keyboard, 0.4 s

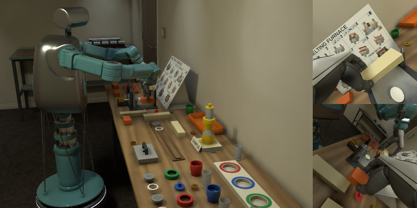R -58 596 1841, 0 100 0, -22 0 97, 34, tips 15 21 124, 21 70 125, 4 70 125. L -55 559 2083, 1 99 -12, -97 -2 -22, 34, tips 15 -21 124, 21 -70 125, 4 -71 125. Base. Camera 699, 0 32 95, 100 1 0

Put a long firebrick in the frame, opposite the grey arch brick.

R> x15 L> d2 f28 s1 i3 x15
